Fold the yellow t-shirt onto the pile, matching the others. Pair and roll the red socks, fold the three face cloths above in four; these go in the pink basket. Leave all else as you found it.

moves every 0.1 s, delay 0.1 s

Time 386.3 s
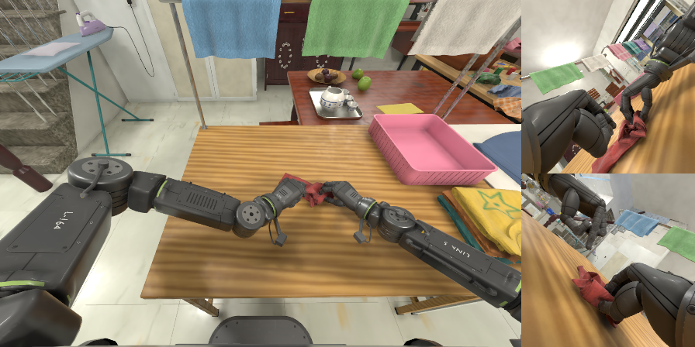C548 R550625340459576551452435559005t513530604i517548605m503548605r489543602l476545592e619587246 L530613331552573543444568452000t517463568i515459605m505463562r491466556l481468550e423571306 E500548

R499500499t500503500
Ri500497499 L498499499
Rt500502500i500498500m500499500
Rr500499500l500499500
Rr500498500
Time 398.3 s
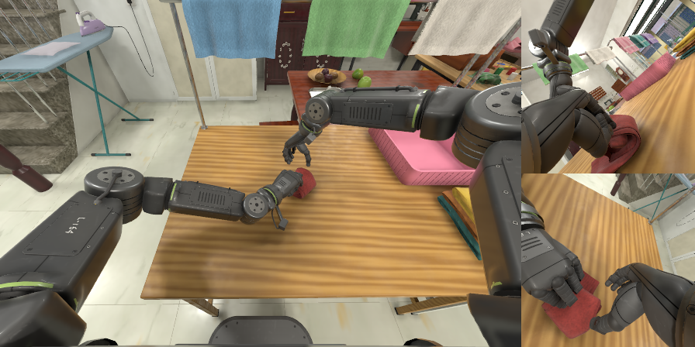C548 R531608361526595482422532555056t513505604i518573605m503574605r489574602l477576591e583537305 L532619346552570549449571451000t517463568i515459605m505463562r491466556l481468550e427577305 E500548

R514495491511501516500
R515496488512501516500
R515497486512501516500
R515498485512501516500
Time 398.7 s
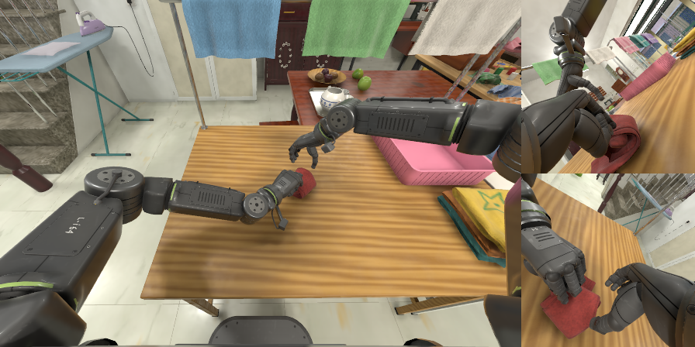C548 R534607359509599494419511558056t513505604i518573605m503574605r489574602l477576591e596539298 L531619346552570549449571451000t517463568i515459605m505463562r491466556l481468550e427577305 E500548

R514499485511501516500
R513500486511501516500 L499499499
R512502486511501516500
R512505486511501516500
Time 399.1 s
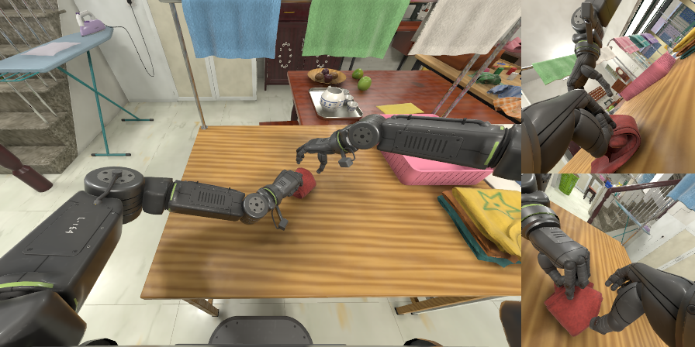C548 R538607356492600506420490559056t513505604i518573605m503574605r489574602l477576591e607543289 L531619346552570549449571451000t517463568i515459605m505463562r491466556l481468550e427577305 E500548

R511507486511501516500
R509507487510501514500
R507506489508501511500
hold
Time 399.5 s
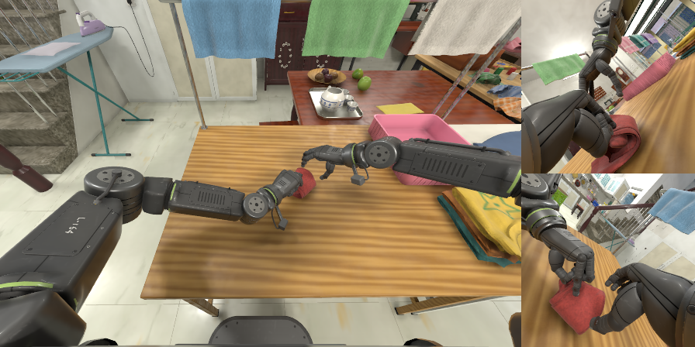C548 R541609352476596518423470557056t513505604i518573605m503574605r489574602l477576591e615550280 L531619346551570549449571451000t517463568i515459605m505463562r491466556l481468550e427577305 E500548

hold
R500500498501500501500
hold
hold
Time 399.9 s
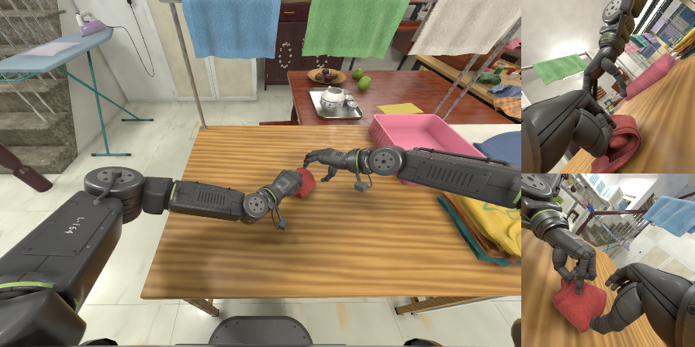C548 R542610351472594521425466556056t513505604i518573605m503574605r489574602l477576591e618553276 L531619346551570549449571451000t517463568i515459605m505463562r491466556l481468550e427577305 E500548

hold
R499501496501501501500
R499504492502501503500
R499508488504502505500
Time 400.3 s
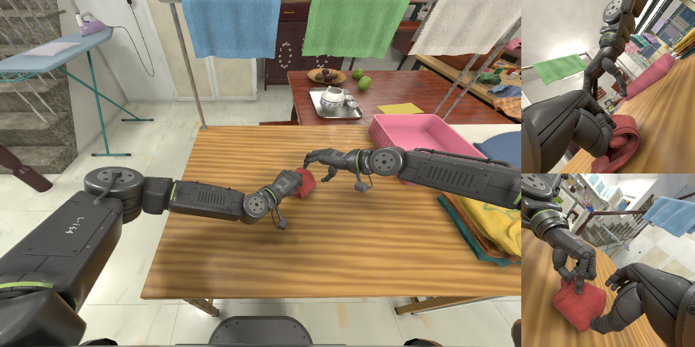C548 R542610351472594521425465557056t513505604i518573605m503574605r489574602l477576591e618553276 L531619346551570549449571451000t517463568i515459605m505463562r491466556l481468550e427577305 E500548

R499511485505503506500
R499513486506503507500
R499515487507503508500
R497516490507503508500
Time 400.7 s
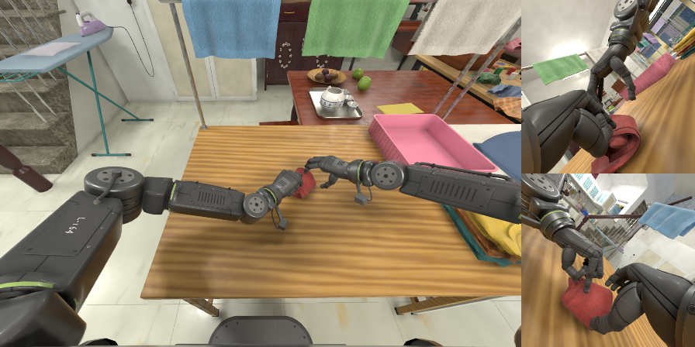C548 R542613347467590527429457556056t513505604i518573605m503574605r489574602l477576591e620556273 L531619346552570549449571451000t517463568i515459605m505463562r491466556l481468550e427577305 E500548

R498517493506503508500
R496517496506502507500
R496518498505501506500
R496516500505501505500
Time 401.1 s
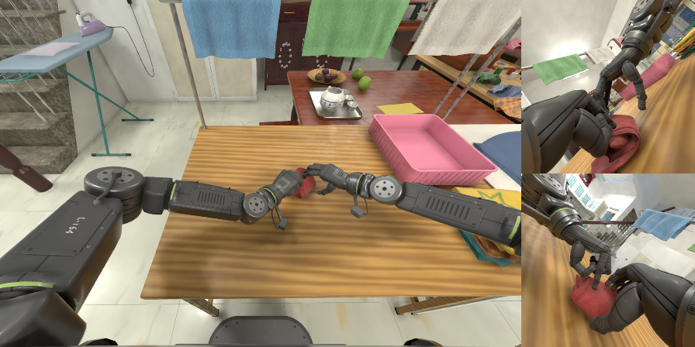C548 R541618346460585534435448555056t513505604i518573605m503574605r489574602l477576591e621567267 L531619346551570549449571451000t517463568i515459605m505463562r491466556l481468550e427577305 E500548

R498513500504501504500
R498508500
hold
hold
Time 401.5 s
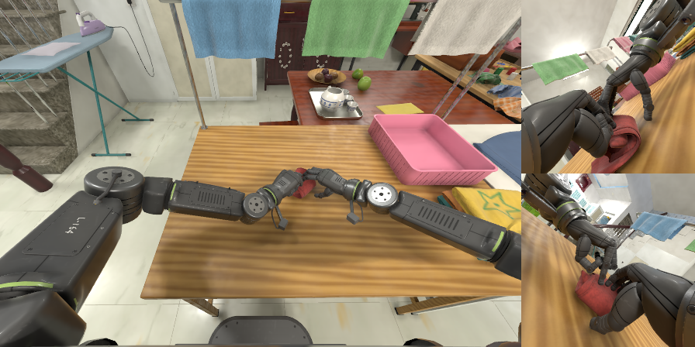C548 R540622346457582537437443553056t513505604i518573605m503574605r489574602l477576591e619578264 L531619346551570549449571451000t517463568i515459605m505463562r491466556l481468550e427577305 E500548

R499500499
hold
hold
hold
R495501502502499502500t500505500i500496500m500497500r500497500l500497500 L498497498
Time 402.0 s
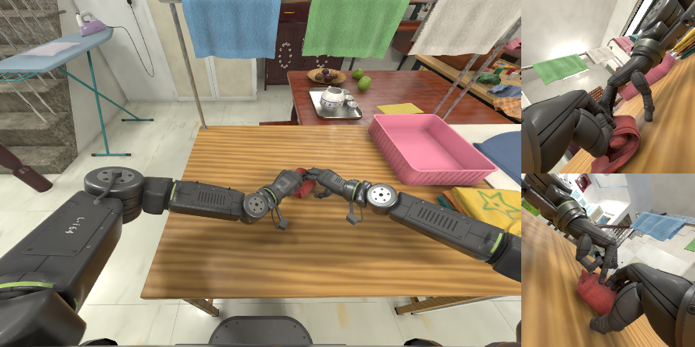C548 R540623346457582537438443553056t513505604i518573605m503574605r489574602l477576591e619579263 L531619346551570549449571451000t517463568i515459605m505463562r491466556l481468550e427577305 E500548

R493503504503499503500t500510500i500491500m500491500r500491500l500491500 L496495496
R492504505503499504500t500513500i500488500m500488500r500488500l500488500 L494493495
R494504505503500504500t500512500i500488500m500488500r500488500l500489500 L493493494
R495503503t500510500i500488500m500488500r500488500l500488500 L492493494500501501500
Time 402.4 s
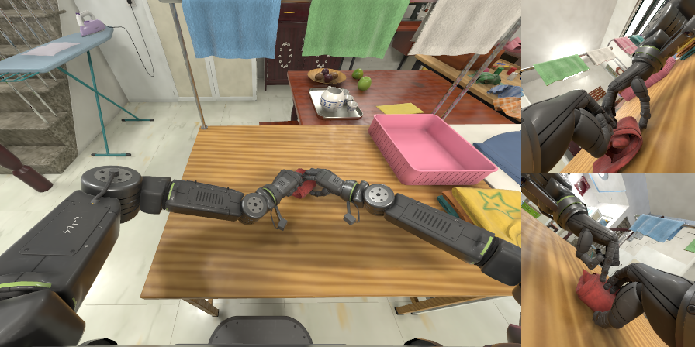C548 R539623348454580539439440551036t513515604i518563605m503564605r489564602l477565592e617583262 L530618345552570549449571451000t517463568i515459605m505463562r491466556l481468550e426576305 E500548

R496502502502500502500t500509500i500489500m500488500r500488500l500489500 L491493493499502502500
R497502501t500509500i500494500m500495500r500495500l500495500 L491493493499503502500
R497502501501500501500t500503500i499495500m500495500r500495500l500496500 L490493493499504502500
R497501501501500502500t500503500 L489493492498504501500
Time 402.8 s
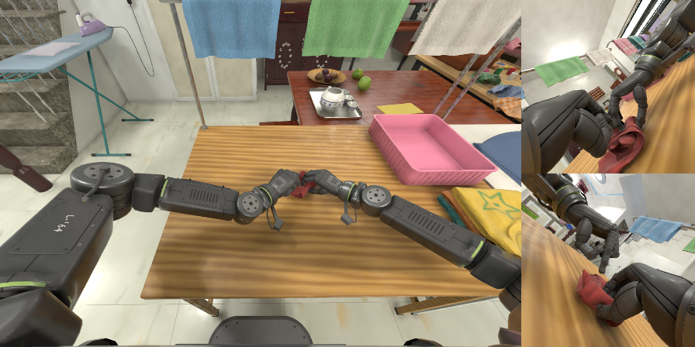C548 R538624349452578540440437550015t513526605i518553606m503553605r489553602l477554592e615588262 L528616343551572547447570452000t517463568i515459605m505463562r491466556l481468550e423574305 E500548

R497501501t501506498i499494498m500497499r500493500l500494500 L489493492498504501500
R498501500502500501500t502517494i500489496m500494498r500493500l500494500 L488493492498504501500
R498501500502501501500t502523491i500486495m500493497l500495500 L487494492499504502500
R498501500t502518493i500489496m500495498 L486494491499504502500
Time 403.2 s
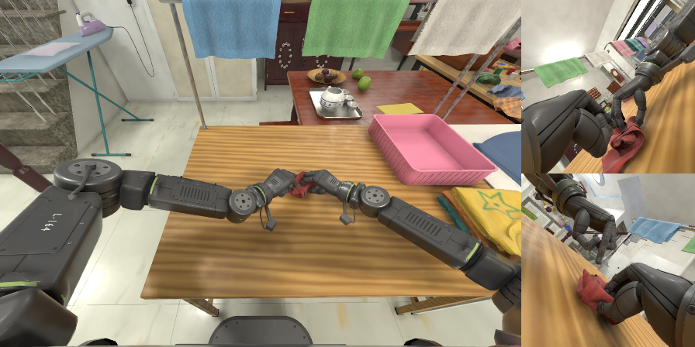C548 R537625349451577541441436549008t513529604i518550605m503550605r489547603l476548592e614590261 L525614341552573544444568453000t517463568i515459605m505463562r491466556l481468550e419571305 E500548

R498501500501500501500t502515495i499490497 L486494491499503502500
R498501500501500501500t501507498i499494498m500498499l501499500 L485494490499503502500
R499501500501500502500t501506498 L484494490499503501500
Rt500501500i500496499m500499500r501497499l500499500 L483494490499504501500
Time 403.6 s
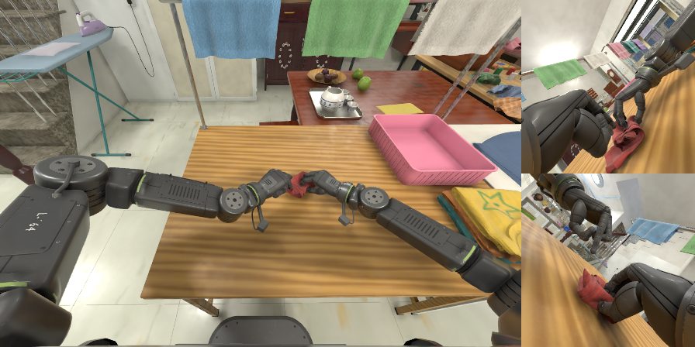C548 R537625349450576542442434549008t513529604i518550605m503550605r489546603l477546592e613592260 L521613338552575541441566454000t517463568i515459605m505463562r491466556l481468550e415568304 E500548

R499500500501500501500i500497499 L484495490498504501500
R499500499501500501500t500503499i500496499 L488496493
L493498495
Rt500504499
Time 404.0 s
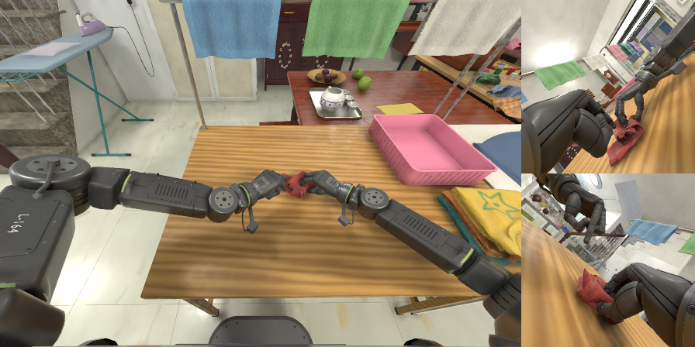C548 R537625349449574543443433548010t513527604i518550605m503550605r490545603l476546592e612594260 L516611336553576538439565455000t517463568i515459605m505463562r491466556l481468550e410565302 E500548

hold
Rt500505499
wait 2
R497498500498500497500t500504499 L499499500
R496496501496499495500 L498499500
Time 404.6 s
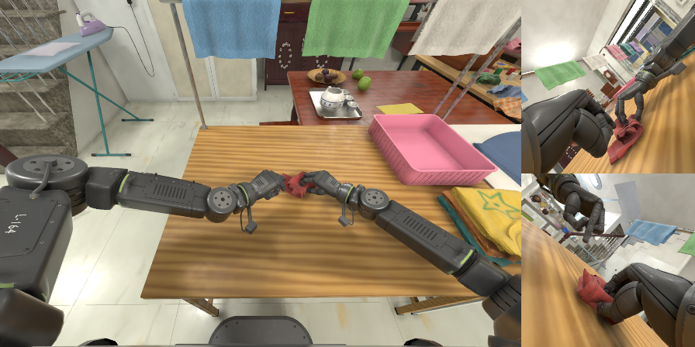C548 R537625349449574543443433548010t513528604i518550606m503550605r490545603l476546592e612594259 L516611336553576538438565455000t517463568i515459605m505463562r491466556l481468550e409565301 E500548

R495493502493499491500t500503499 L496499500500501501500
R495490502490499488500 L495499500
R497489502489499487500i499497499 L494499500
R498489501489500487500 L494499501
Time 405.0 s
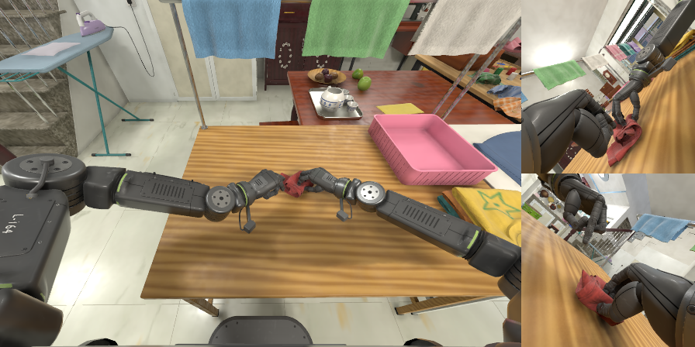C548 R534623350455581537437442551010t513527604i518549605m503550605r490544602l476546592e615584266 L515611336552577537438564456000t517463568i515459605m505463562r491466556l481468550e408564301 E500548

R499491501488500486500 L494499501
R500491502488500485500t500505499i500497499 L494499501500501500500
R503491503488500483500 L494499501
R504491504488500482500 L494499500
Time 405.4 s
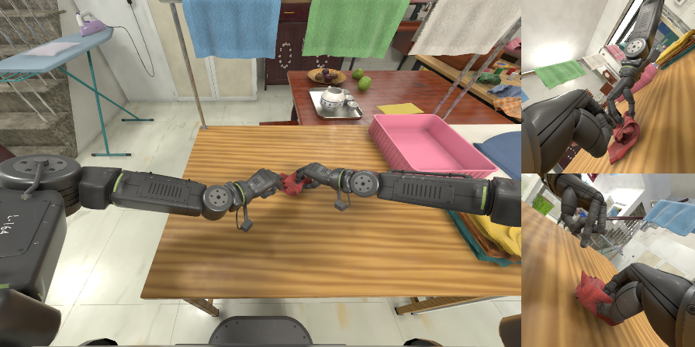C548 R533621350466590526430457557010t513527604i517549605m503549605r490544602l476546592e614558282 L513611336552577537437564456000t517463568i515459605m505463562r491466556l481468550e407564300 E500548

R502491504488500482500 L494499500
R500491505488499483500 L494499500500501501500
R497491504487499483500t500504499e464460520 L494500501
R495492504487499483500e470474516 L494500501
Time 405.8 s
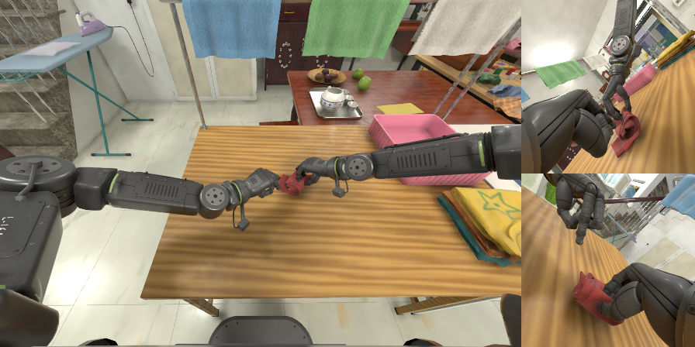C548 R534619351483598514424478561010t513527604i518549605m503549605r490544602l476546592e603536292 L512611337552577537437564456000t517463568i515459605m505463562r491466556l481468550e406563299 E500548

R494493504488499483500i500498500e476487514 L494499501
R494494504488500483500t500503500e480496513 L494499501500501500500
R494495504488500483500e482502513 L494499501
R493496504488499484500l500499500e482506514 L494499501
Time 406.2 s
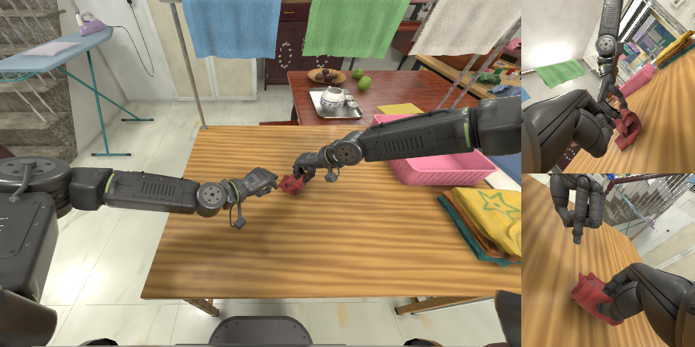C548 R533617352500600500421500561010t513526605i518549606m503549605r490544602l476546592e595529296 L510611337552577536436564457000t517463568i515459605m505463562r491466556l481468550e404563298 E500548

R492496505488499484500i500497499e480508515 L494499501499501501500
R491497505488499484500m500499500r500498500l500498500e477511517 L494499500
R490498505488499484500e474513518 L494499500
R489498506488499484500e471514518 L494499500
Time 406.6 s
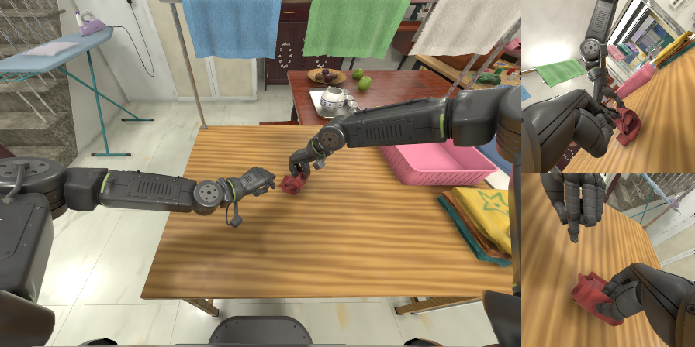C548 R531616353517598487422522559010t513526605i518548606m503549605r490543603l476544592e589531300 L508611338552578535435563457000t517463568i515459605m505463562r491466556l481468550e403563297 E500548

R488498506488499484500e469516518 L494499501500501500500
R488498507489499484500e467518518 L495499501
R487499507489499484500 L495500501
R487500508489499484500 L495500501500501501500
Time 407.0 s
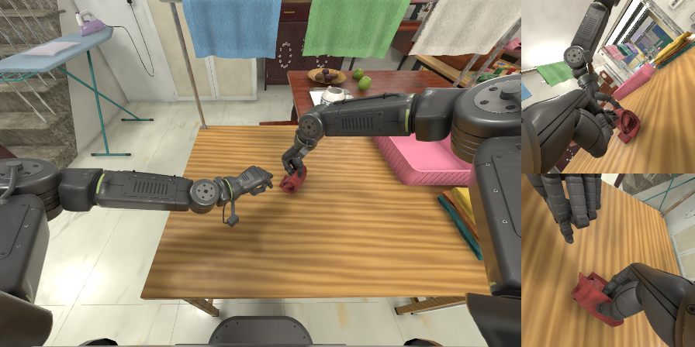C548 R528616355534591475427542554010t513526605i518548605m503549605r490543603l476543592e580535305 L506611338552578534435563457000t517463568i515459605m505463562r491466556l481468550e401562296 E500548

R486500508490500486500 L494499501
R486501508491500488500 L494499501
R485502508493500491500 L494499501
R485504509495500493500 L495499501500501500500
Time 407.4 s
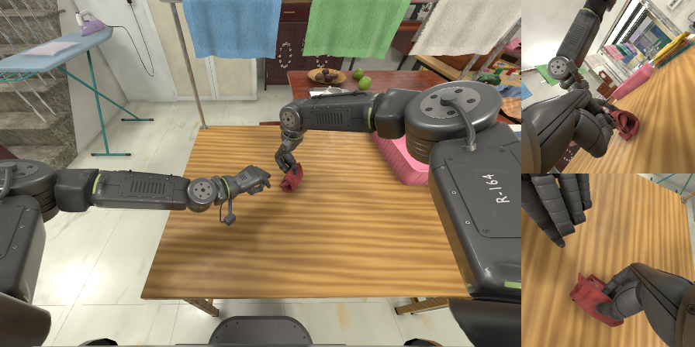C548 R525616358547581466434558548010t513526605i518548605m503549605r490543603l476543592e568539310 L505611338552578534434562458000t517463568i515459605m505463562r491466556l481468550e400562295 E500548

R484506509496500494500 L495499500
R484507510496500494500 L495499500
R485508509496499494500 L496499500500501501500
R487507507497500495500 L496499500
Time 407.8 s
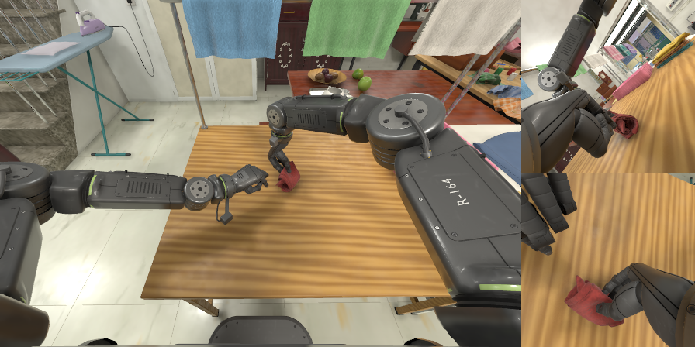C548 R520618361552576461439565545010t513526605i518548605m503549605r490543603l476543592e556545312 L503611339552578533434562458000t517463568i515459605m505463562r491466556l481468550e399562294 E500548

R491505504
R495502501499500498500
R498500500
hold
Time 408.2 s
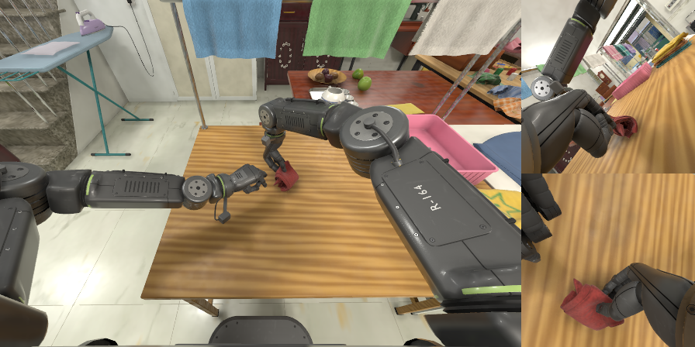C548 R517619363555573460441568543010t513526605i518548605m503549605r490543603l476543592e547550312 L502611339552579533433562459000t517463568i515459605m505463562r491466556l481468550e398562294 E500548

hold
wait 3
R500498500502500502500i500498500
R498496501503500504500t499498500i500504501m500505501r499506501l499506501
R497494502504500505500t499483502i500520503m500515503r498522503l497519502
